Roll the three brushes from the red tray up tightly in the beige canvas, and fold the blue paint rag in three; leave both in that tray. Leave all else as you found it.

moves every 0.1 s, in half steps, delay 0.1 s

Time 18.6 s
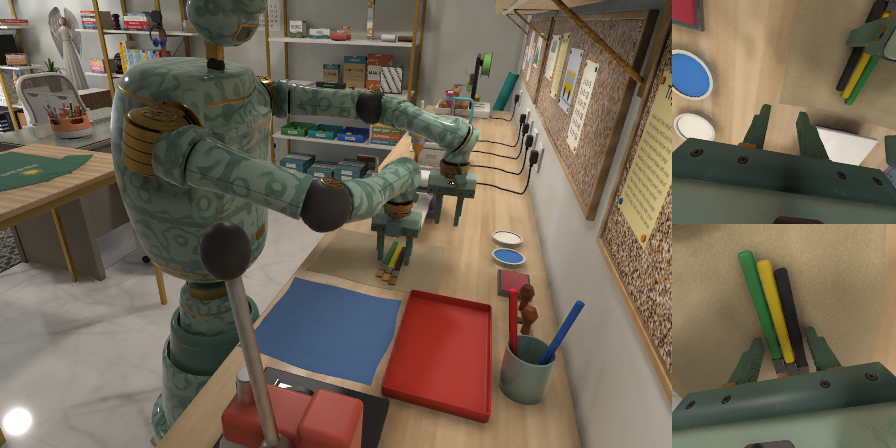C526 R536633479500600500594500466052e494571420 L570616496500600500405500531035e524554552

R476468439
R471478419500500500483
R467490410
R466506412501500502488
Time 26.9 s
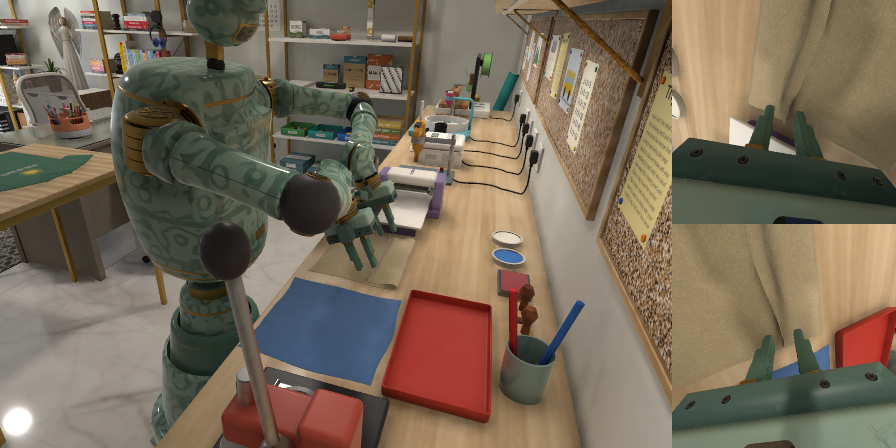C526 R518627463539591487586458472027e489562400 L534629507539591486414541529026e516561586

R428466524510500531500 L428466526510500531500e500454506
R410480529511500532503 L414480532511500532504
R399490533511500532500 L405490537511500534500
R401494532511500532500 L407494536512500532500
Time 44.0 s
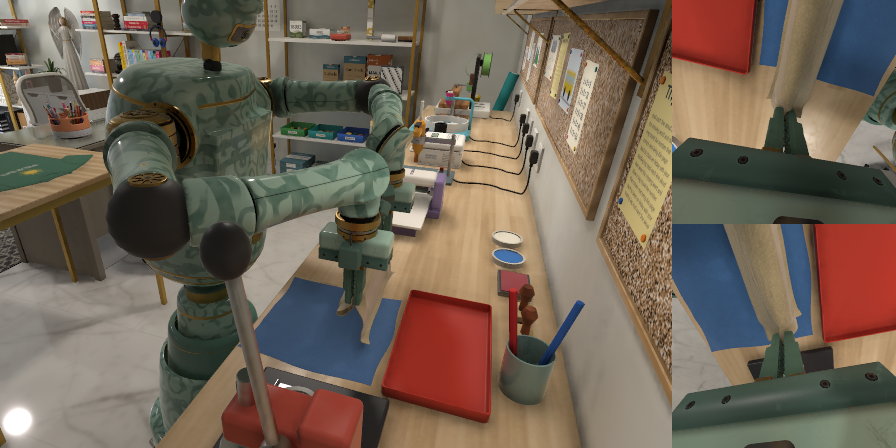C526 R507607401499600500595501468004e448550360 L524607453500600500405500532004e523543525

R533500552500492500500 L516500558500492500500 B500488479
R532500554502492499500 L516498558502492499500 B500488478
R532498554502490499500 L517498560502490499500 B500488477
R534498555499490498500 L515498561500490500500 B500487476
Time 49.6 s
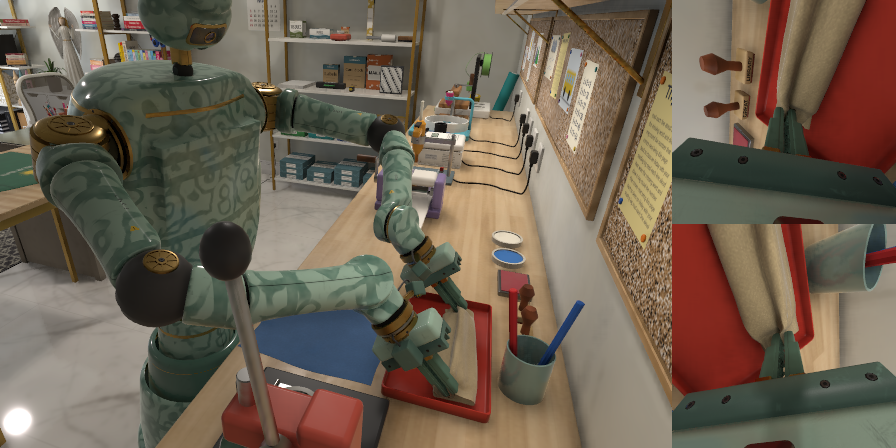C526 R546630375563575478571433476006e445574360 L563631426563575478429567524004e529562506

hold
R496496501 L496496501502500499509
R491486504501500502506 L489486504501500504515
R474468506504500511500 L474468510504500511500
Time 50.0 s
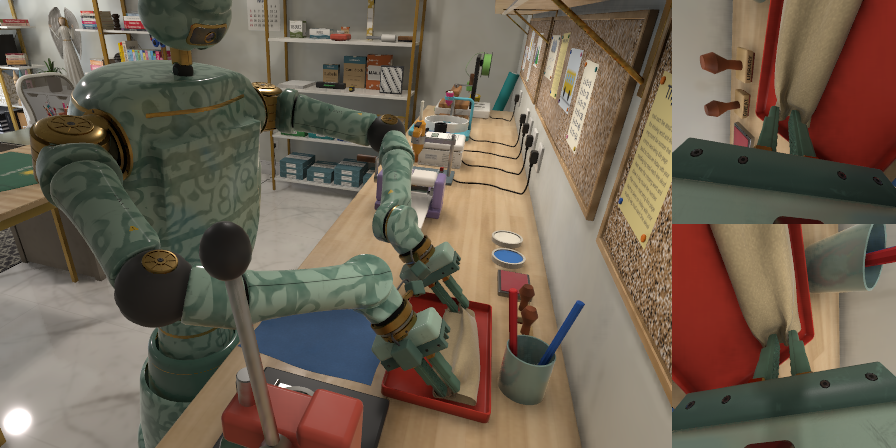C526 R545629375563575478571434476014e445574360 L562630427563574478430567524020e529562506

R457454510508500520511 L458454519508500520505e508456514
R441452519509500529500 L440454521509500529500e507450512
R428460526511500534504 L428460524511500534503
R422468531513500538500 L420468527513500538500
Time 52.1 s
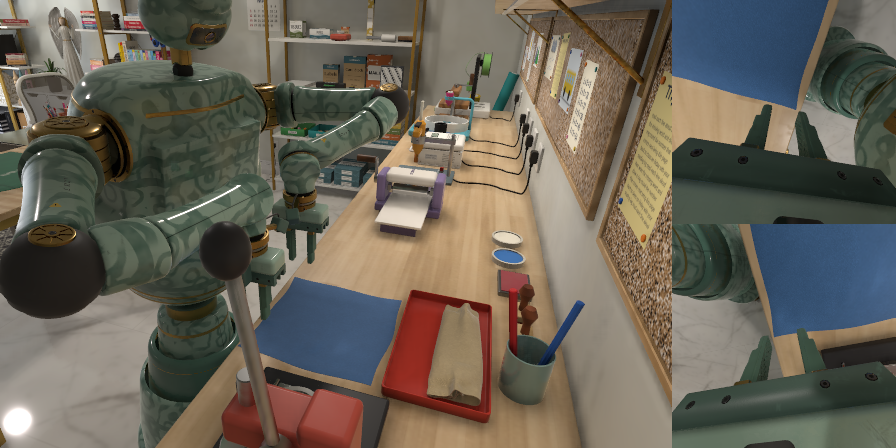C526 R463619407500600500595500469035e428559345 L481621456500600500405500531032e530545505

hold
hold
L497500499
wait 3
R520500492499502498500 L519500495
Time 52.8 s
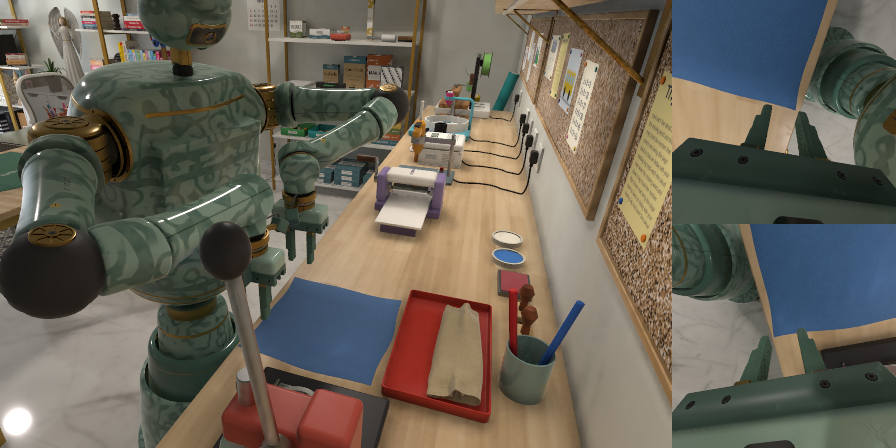C526 R463619407500600500595500469035e428559345 L481621456500600500405500531032e530545505

R545502483499502496500 L545500484499500496500
R576502470498500494500 L576500475498500494500
R598500460497500493500 L599500468497500493500
R609500455497500493500 L610500463497500493500
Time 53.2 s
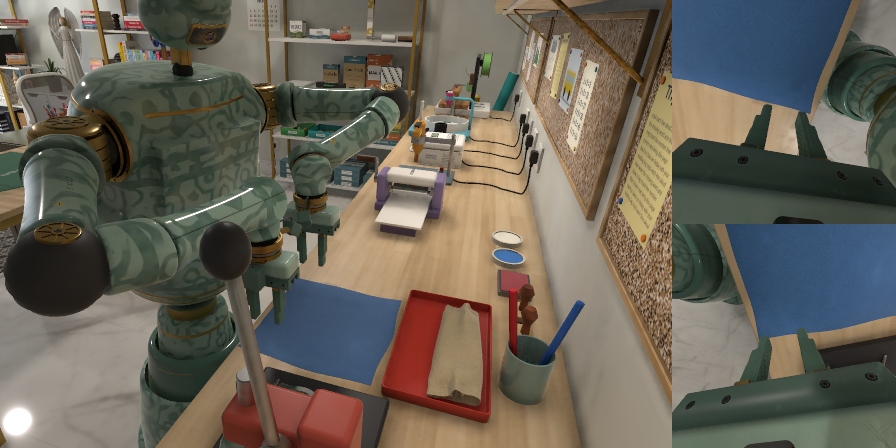C526 R472620404502600499595498469035e430558346 L489621453502600500405502531032e530545508

R611502454497500493500 L612500463497500493500
R611502454496500491500 L612500463496500491500
R611500454496502491500 L611500461496500491500
R611500454498502490500 L611500461496500491500
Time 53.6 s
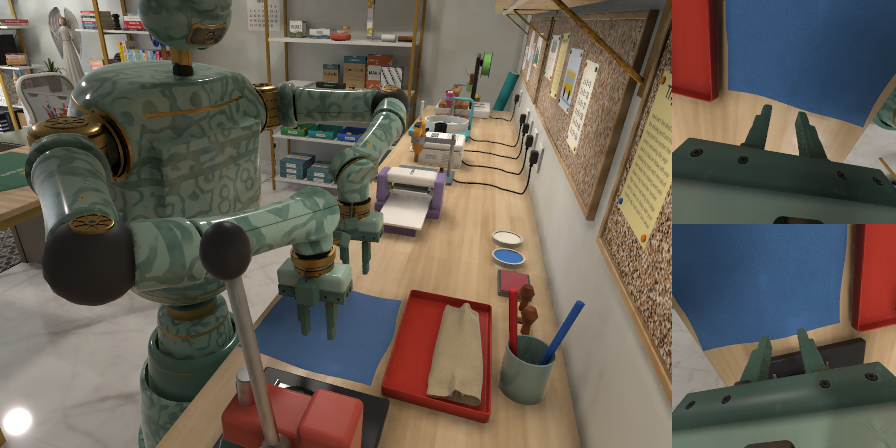C526 R496620395507600497595493469035e437558350 L513621445507600498405508531032e531547513

R613502454498500490500 L611500461496500491500
R611502454496500489500 L611500461496500491500
R611500454496502489500 L611500461496500491500
R611500454496502491500 L611500461496502491500
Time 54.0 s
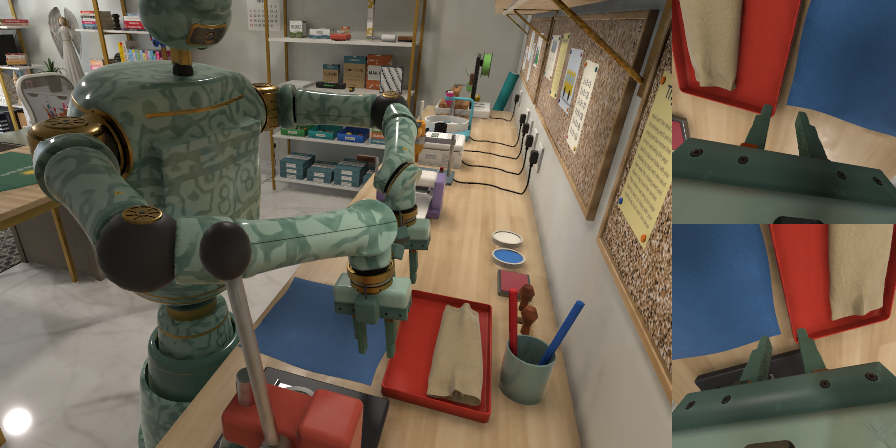C526 R520620385513599496594487468035e447558357 L537621436513599496406513531032e531550510

R607502456494500491500 L608500462496502491500
R585500465495500493500 L585500469495500493500
R560500477497500493500 L558498479496500495500
R530498488 L528498489498500494500
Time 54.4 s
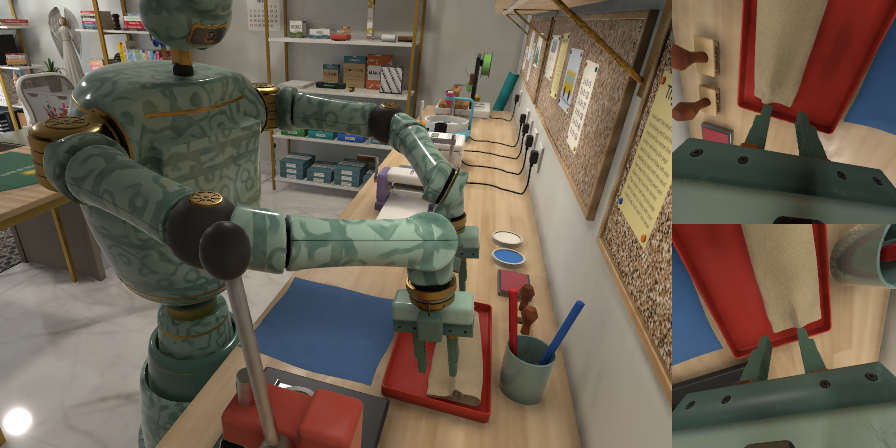C526 R541621376517598494593482468035e460559372 L559622429517598494407518531032e529555501

R509498496
L499498498
hold
hold
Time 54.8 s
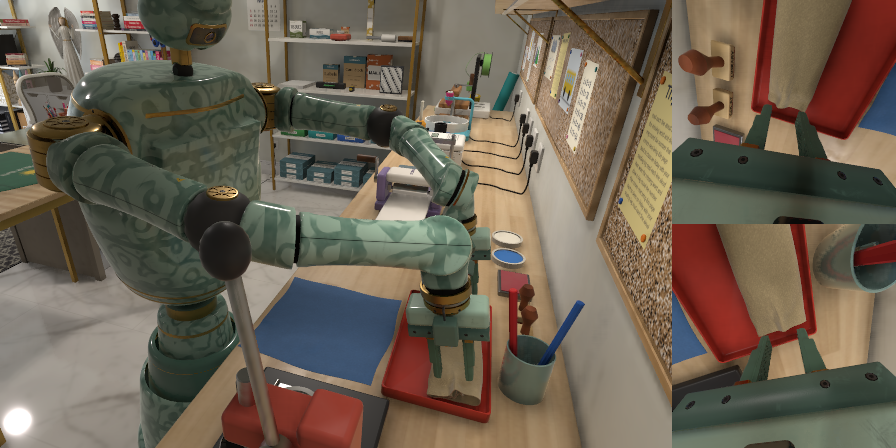C526 R545621375520598494592479468035e462560376 L563622427520598493407521531032e528555499

hold
R505506502500500500497 L503508497
R510516505498500501493 L509518494500500500496
R516528507 L513530490
R517534506 L515538490
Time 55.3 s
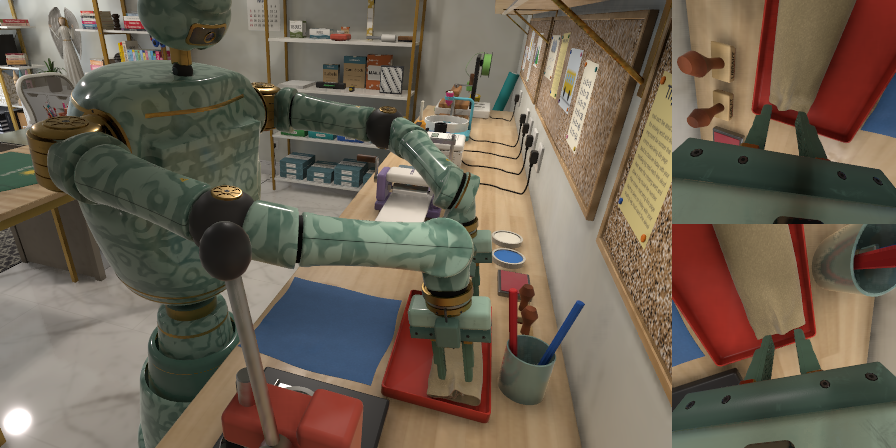C526 R546622375520598493592479468028e464561379 L564624427520598493407521531032e528557498

R510534505 L510536492
R503528503 L501530497
R498520501 L500518500
R498512501 L498512501
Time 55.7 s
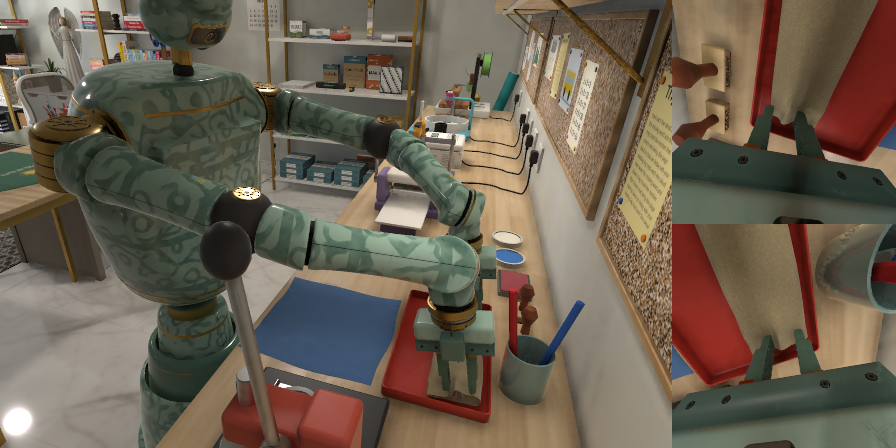C526 R549629376519598493592479468028e467564387 L566631425519598493407521531028e526562494

hold
hold
R501502502500500500496 L500502500502500499496
hold
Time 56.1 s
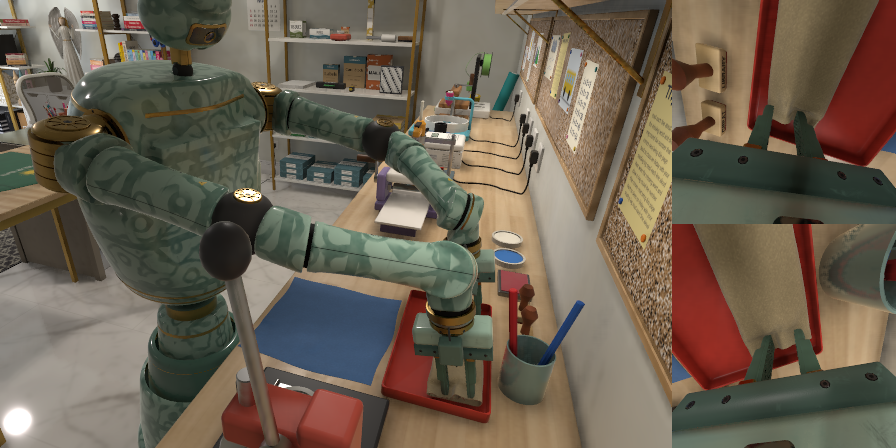C526 R549631376520598493592479468028e467565388 L566632425520598493407521531028e525562494

R498502501 L498502501
L499502503
R498500501500500500493 L499502503500500500492
R498500501 L498502501
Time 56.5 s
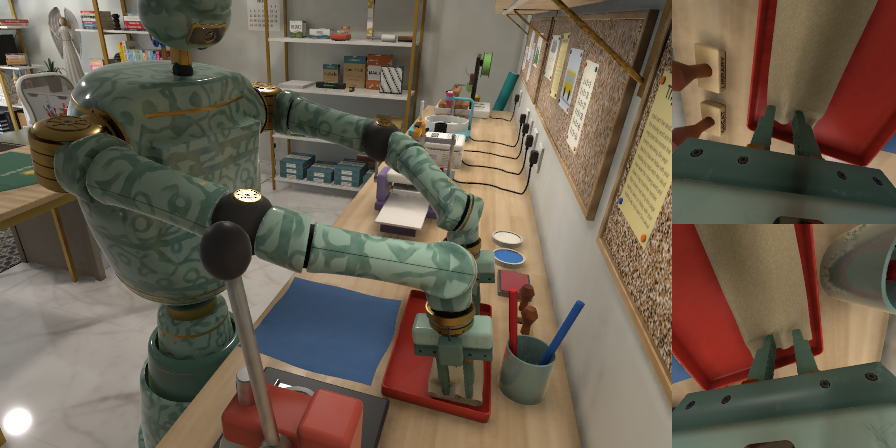C526 R549631376520598493592479468024e467565388 L566632425520598493407521531024e525563493

R496500501500500500493 L496502501500500500494
R496502501
R496502501500500500497 L494502502500500500496
R494502500 L494504502
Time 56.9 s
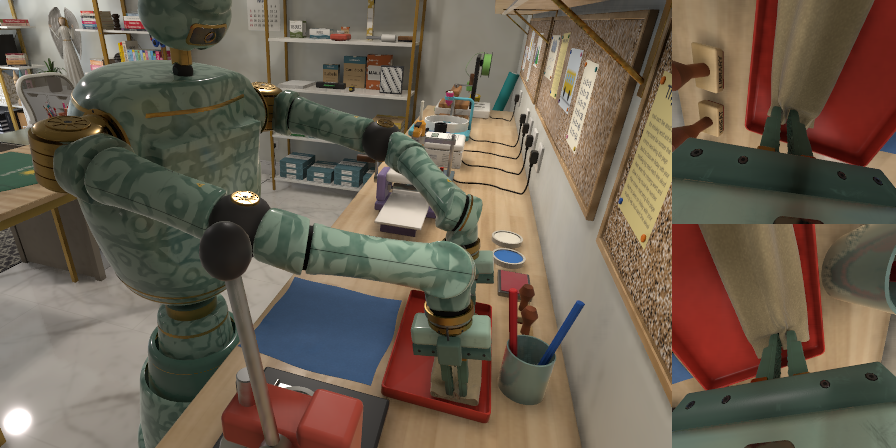C526 R548631376520598493592479468010e466565386 L565633425520598493407521531010e526563494

R494504500 L494504502
hold
R496504501
hold
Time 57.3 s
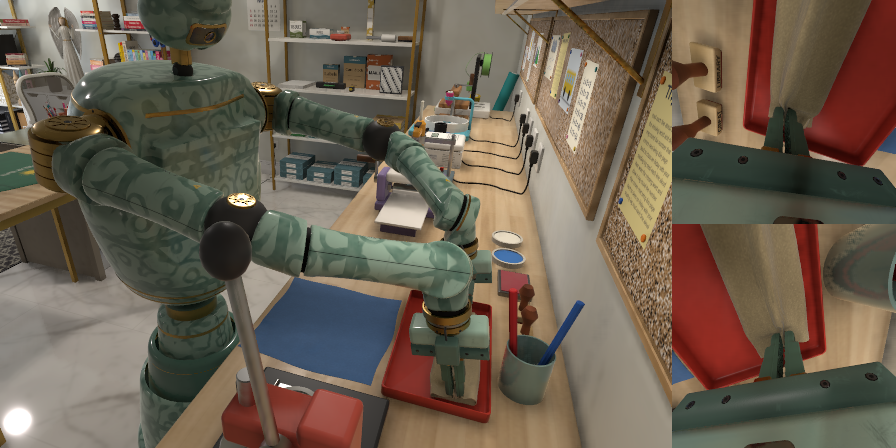C526 R548631377520598493592479468005e466565384 L564633426520598493407521531005e526563495

hold
hold
hold
R496504500 L496504501
hold
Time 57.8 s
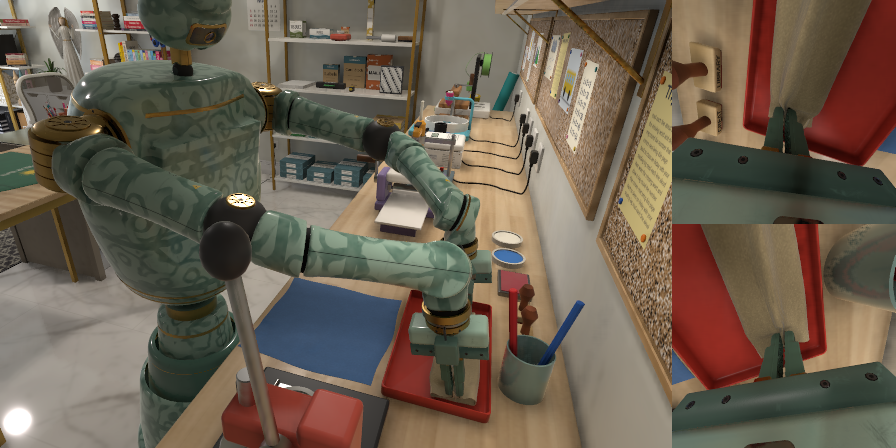C526 R548631377520598493592479468005e465565384 L564633426520598493407521531005e526563495

hold
hold
hold
hold
hold
hold
hold
hold
hold
hold
hold
hold
hold
hold
hold
hold
hold
hold
hold
hold
R498504501
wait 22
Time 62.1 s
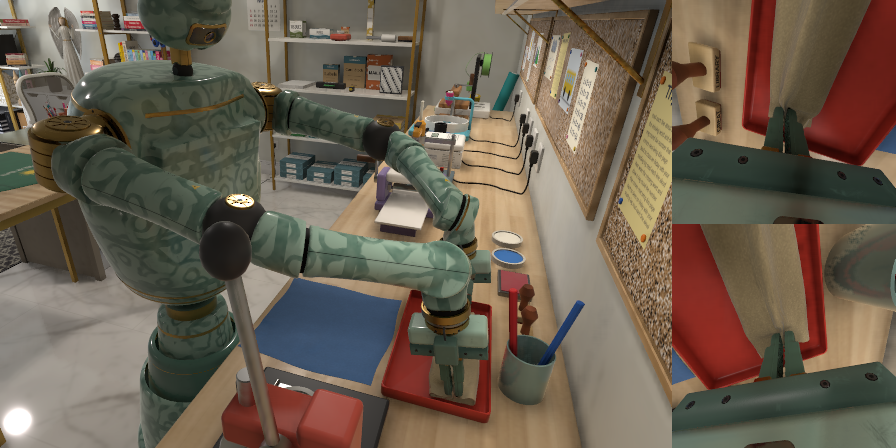C526 R547631377520598493592479468005e465565384 L564633426520598493407521531005e526563495

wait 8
R502496499498500494500 L501496502498500494500
R504488499495500487500 L503488501497500486500
R506474498493500477500 L504474499493500477500
R507464497490500469500 L506464498490500469500
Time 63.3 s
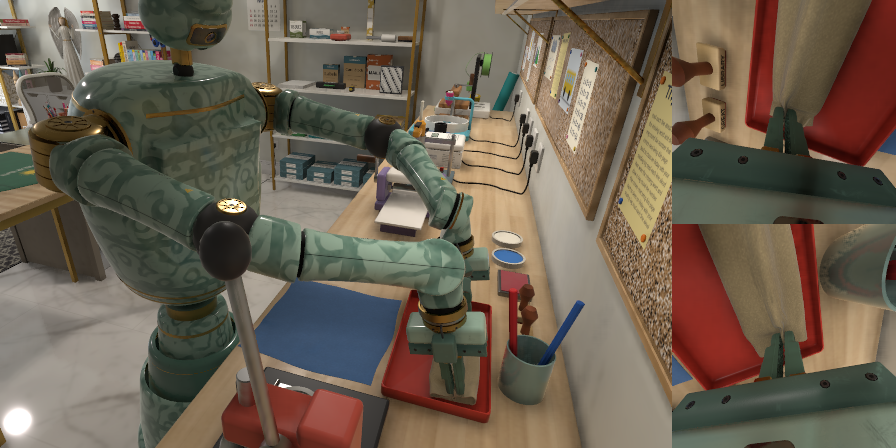C526 R548630377526596490591472469005e463565379 L564631426526596491409528531004e527562497

R510466498489500466500 L510466498487500466500e512474530
R514474497488498464500 L514474497486500465500
R519480495489498466500 L517480495489500466500
R519484495489500468500 L519484493489500468500
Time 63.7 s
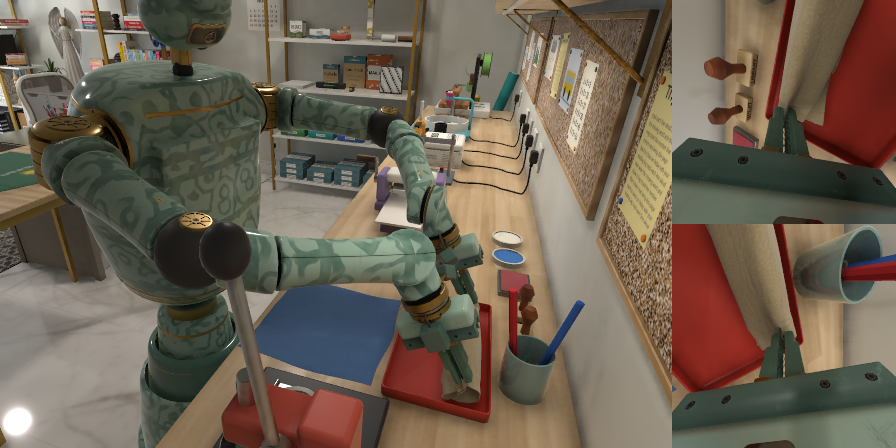C526 R551623375549585483581448473005e455565367 L567625425549586483419552527004e529557503

R514488497492500473500 L515488494492500473500
R510490498495500481500 L509492496493500481500
R506494500496500491500e497500497 L504494499496500489500
R500500500499500496500e499496498
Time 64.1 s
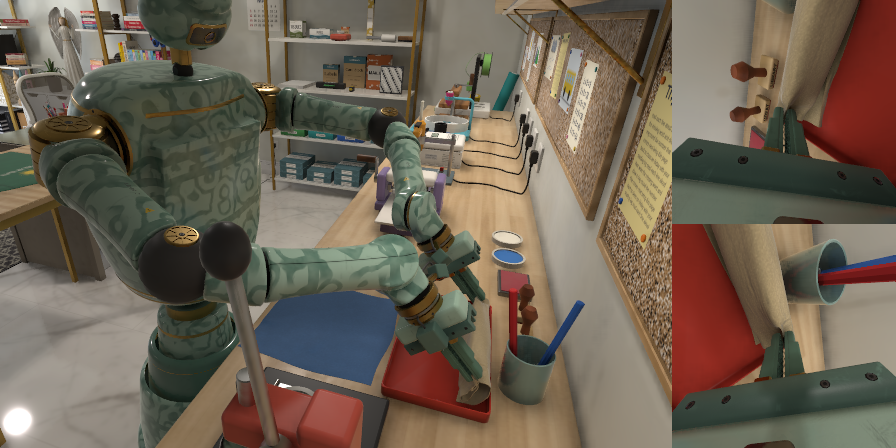C526 R554621375563575478571434475005e452568364 L570623424563575478429566524004e529558504

hold
hold
hold
R500498500
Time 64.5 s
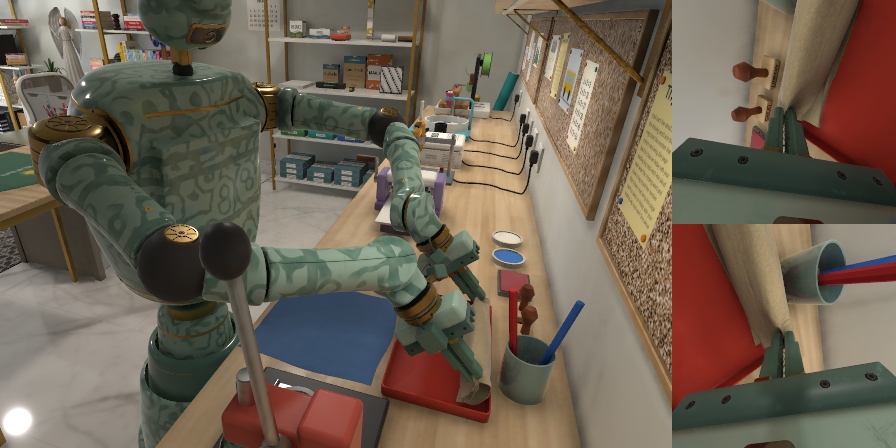C526 R554621375563574478570433476005e451567364 L570623424563574478430567524004e529558504

hold
R502498499499500496500 L504500500499500496500
R507500497496500489500 L510500498496500491500
R513502495493500481500 L514504497495500481500
R519504495490500474500e497504499 L517506493492500473500
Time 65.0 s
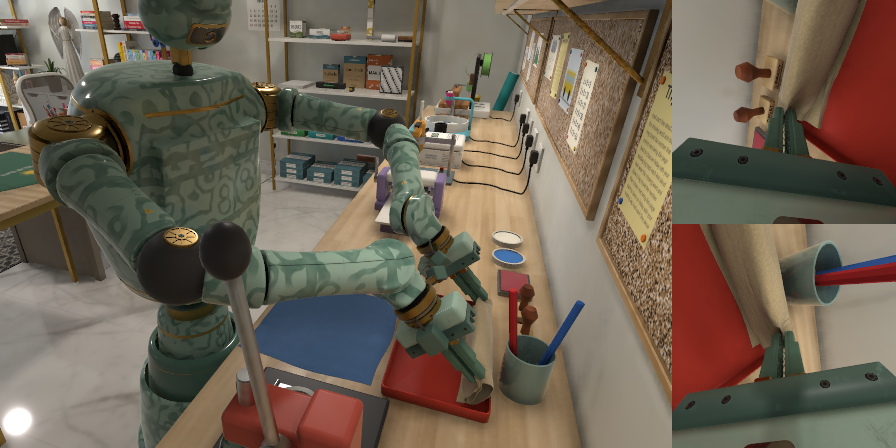C526 R555621374567570476567429477005e451568364 L571623423567571477433571523004e529559504

R511508500492498475500e510468498 L509512496491500476500
R495512509e517438500 L494518502494500485500
R477514507e513442499 L478516509499500496500
R466514507502500506500e499474492 L468514511502500506500
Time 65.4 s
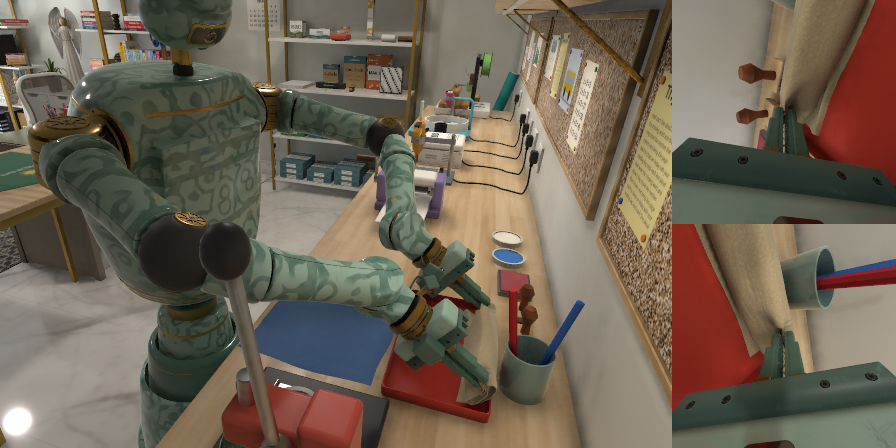C526 R556624374576560474557420481005e452563364 L572626423576560474443580519004e528563504

R467512509504500509500e489498487 L469510510504500509500
R475510508504502511500e490506491 L475510508504500509500
R485506506504502509500 L485506506503500507500
hold
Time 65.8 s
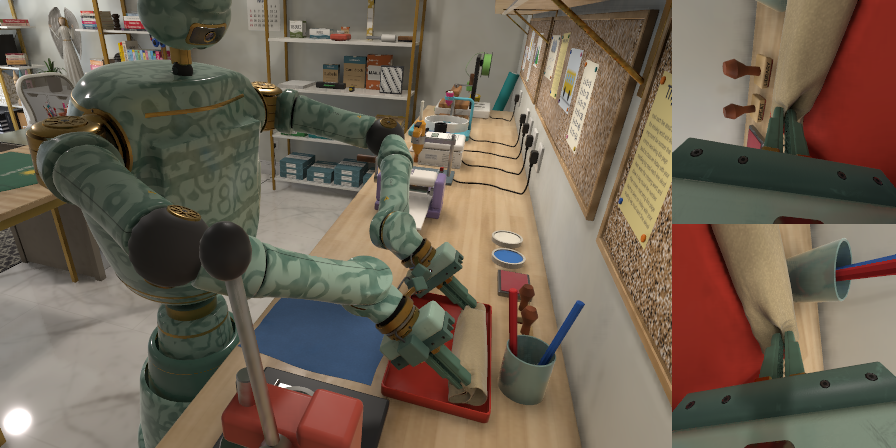C526 R550626376572565475561424479005e451560362 L566629425572565475439576521004e529564505

L498500501501500502500
hold
hold
hold
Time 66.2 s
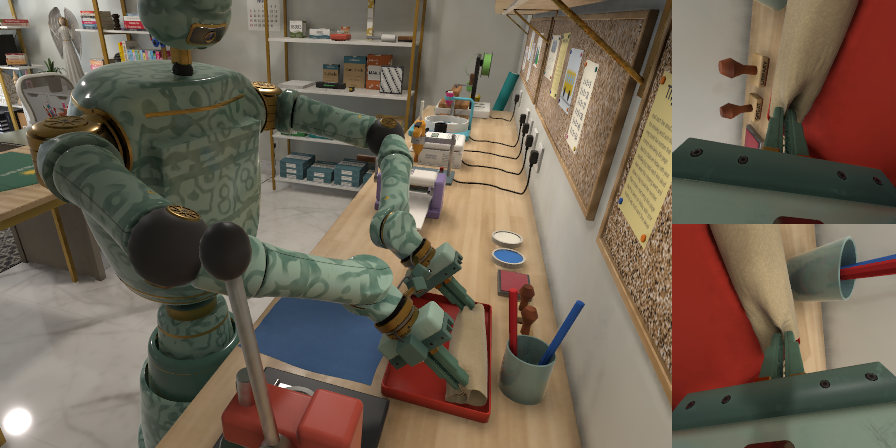C526 R550626376571566475562425478004e451560362 L566629425571566476438575521004e529564505

R506490498 L504490499
R513480495 L512482497
R525470492499500496500 L527476492499500496500
R534468489498500494500 L534476489498500494500
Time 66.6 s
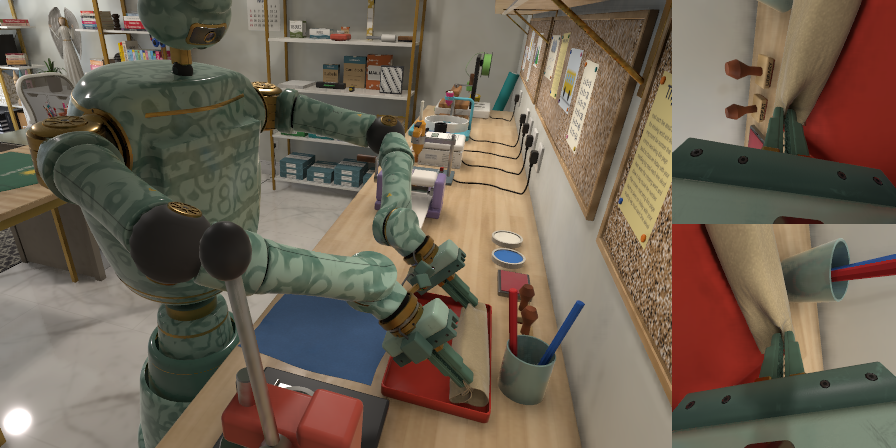C526 R552624375571566475562424478004e452559362 L568627424571565475438576521004e529563505

R527480492497500493500 L527486492498500494500
R511494496 L512498497498500494500
R489504504 L487506505
R472506511500500500500 L469506510500500500500e502498506
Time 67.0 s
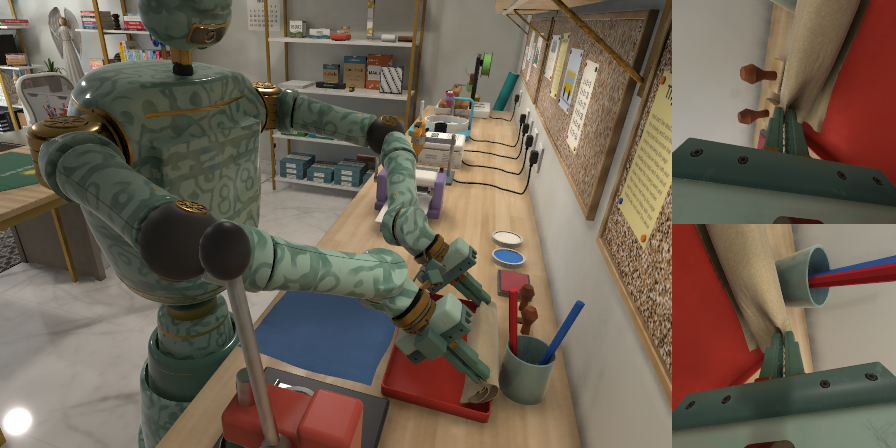C526 R556621374574562474559422479004e453559364 L573625423574562474441578520004e529562504

R460510513501500504500 L462506513502500506500
R462510513502500506500 L464506512503500507500
R471512509503500507500e493490492 L470508512503500507500
R480510508503500507500 L480508508502500506500
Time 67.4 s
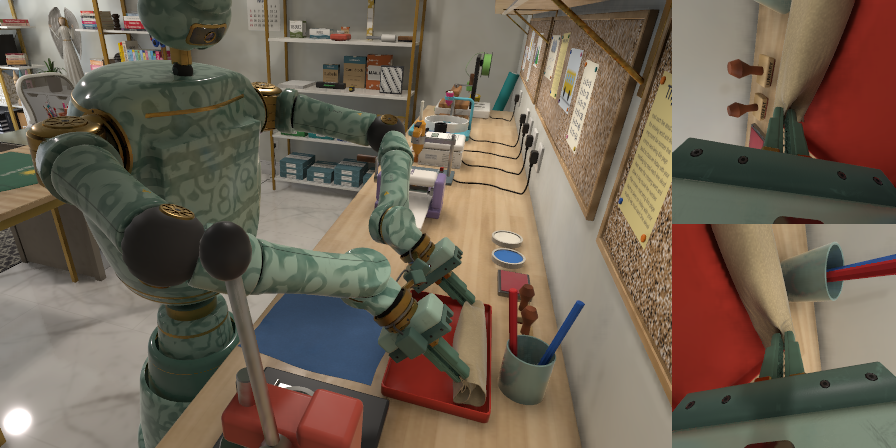C526 R549623376572565475561424479004e450559360 L565626425572565475438576521004e529562506

R489506504 L489504504
hold
hold
hold
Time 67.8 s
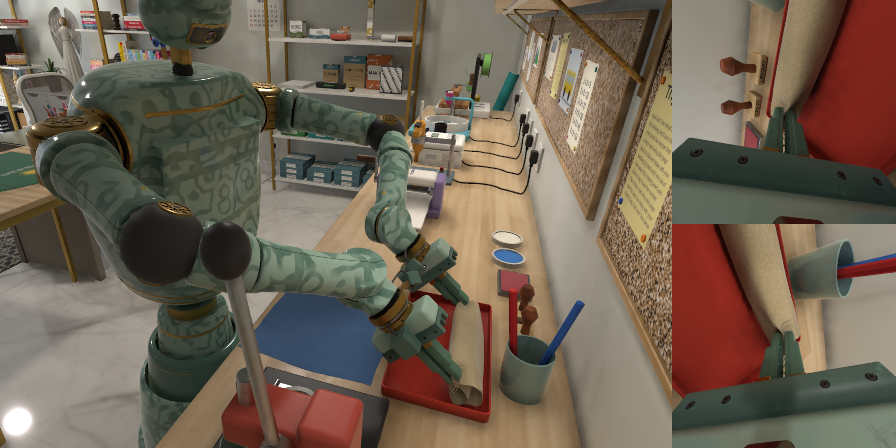C526 R547624377570567476563426478004e450558360 L563627426570567476437574522004e529562506

R495502504499500503500 L494502502501500502500
R491508504500500504500 L491508504501500504500
R483516507503500507500 L485514506503500507500
R480520508504500509500 L481516505504500511500
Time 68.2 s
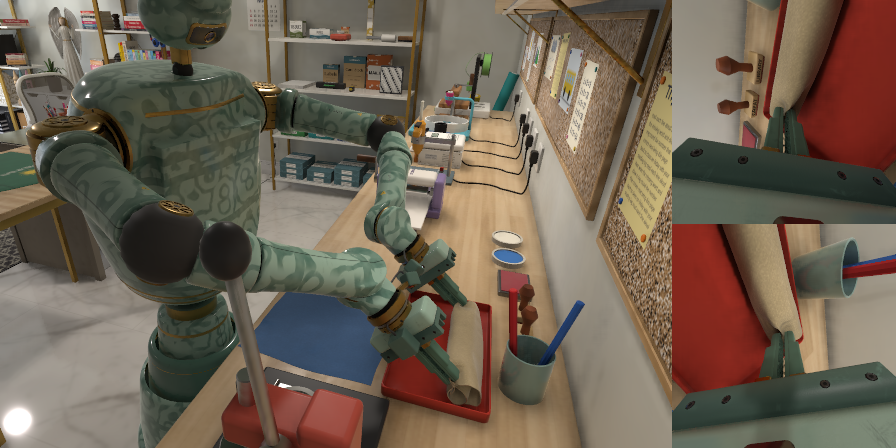C526 R546626377569568476565427478004e450558360 L562628427569568476435573522004e529562507

R483518507504500509500 L483514505502500510500
R490512502503500507500 L489510504501500508500
R494506500 L495504504
hold
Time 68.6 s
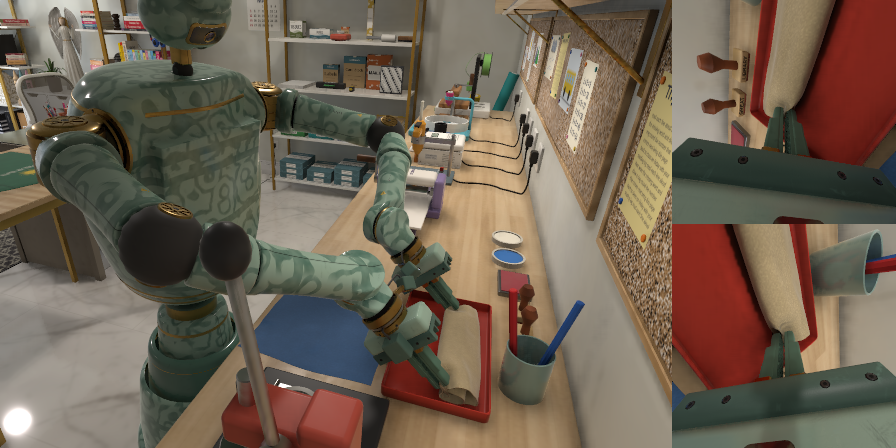C526 R543629378565573477569432476004e449559360 L559631427564573477431568524004e529563507

R498500501
hold
hold
R500502500503500507500 L500502500503498507500
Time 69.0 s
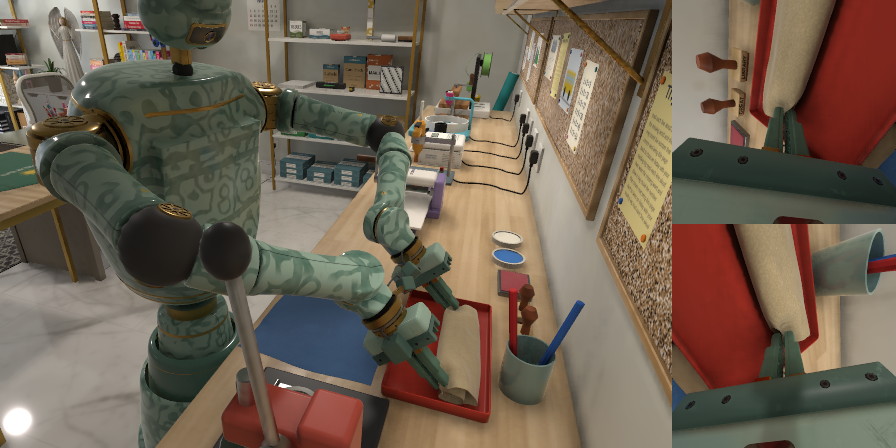C526 R543629378564573477569432476004e449559360 L559631428564573477431568524004e529563507

R502504499504500516500 L502504499506500515500
R509506496505500519500 L507504497507500519500
R517506493507500519500 L516504496507500519500
R524502491505500513500 L522504491504500516500
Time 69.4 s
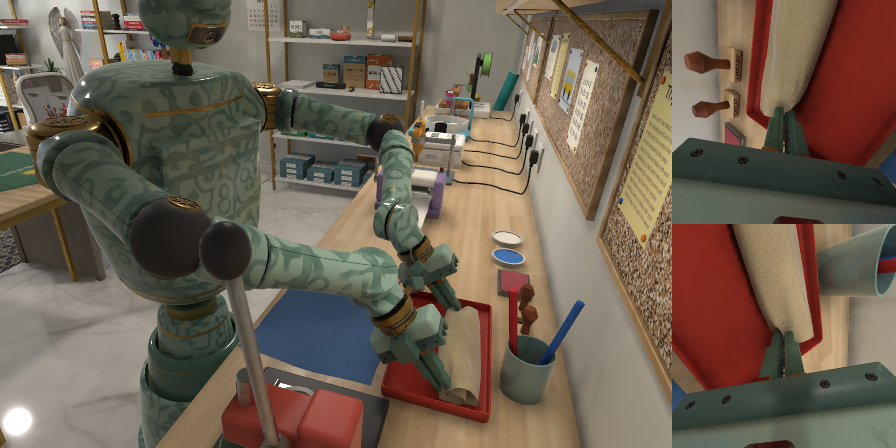C526 R544630378556580480576440474004e452558362 L560632427556580481424560526004e529562506

R526504490504500509500 L527504492504500509500
R522504491503500507500 L523504493503500507500
R516504492500500506500 L517502495
R509504494499502503495 L510502498501500502500
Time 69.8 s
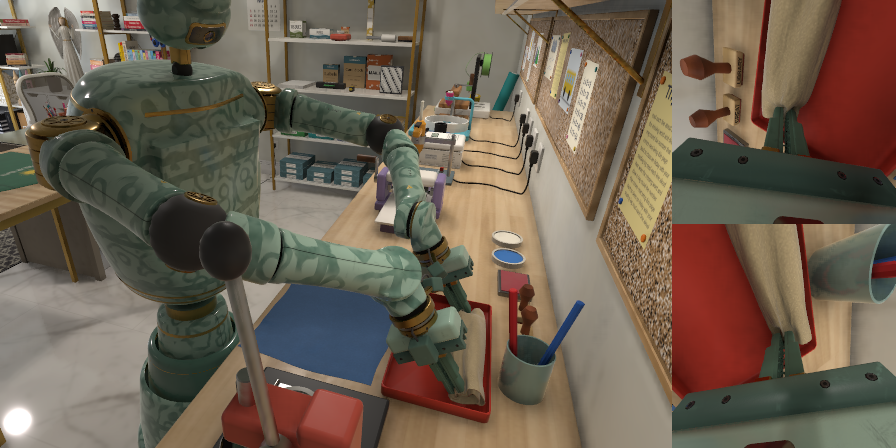C526 R549630376551584483580446473004e456558366 L565632425550585482420553527004e529562503

R504502499 L504502500
R501502497500500500500
hold
hold
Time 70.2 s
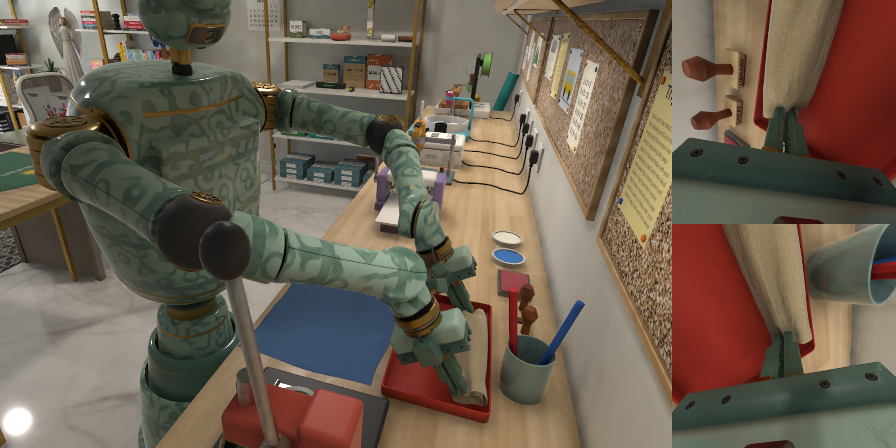C526 R550631376550585483580447472003e457559368 L566632425550585482420553527004e528562503

hold
R499500498498500501510 L501502502
R497500499 L499502503502500499508
R496498500 L497498503
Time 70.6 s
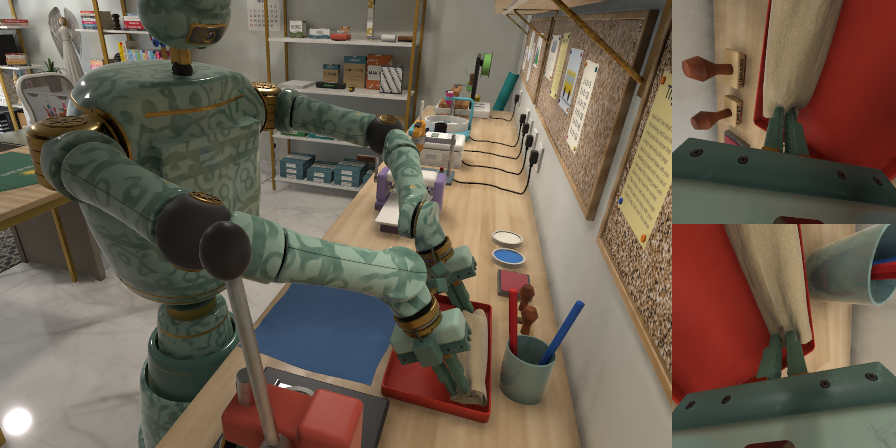C526 R549631376550585483580447473013e457559368 L566632425550585482420553527007e528562503

R493490503500500500505 L493490503501500502505
R483472505502500506500e496470491 L481472507503500507500
R472456506505502513500 L472456511504500511500
R472454506506502515500 L475456512504500511500
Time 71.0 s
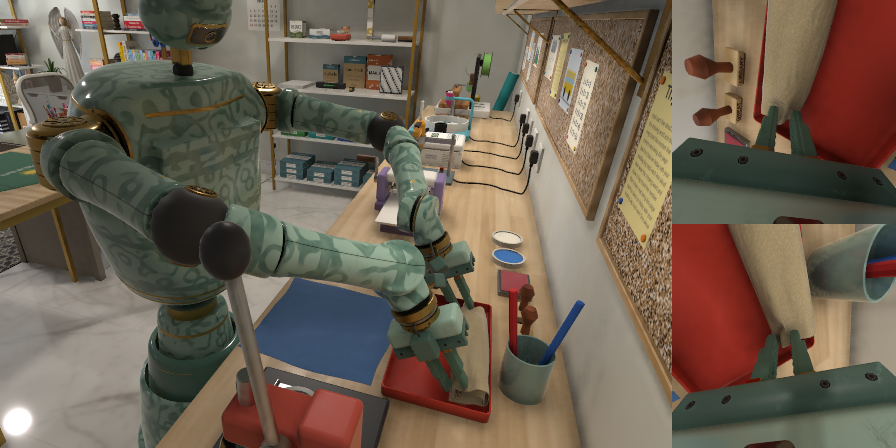C526 R547627377548586483582450472018e456556366 L563629426547587484418550528017e529560504

R477466507504500511500 L480466510503500512500e505470507
R489482504 L489482504
R496494501501500502503 L496492501501500502503
hold
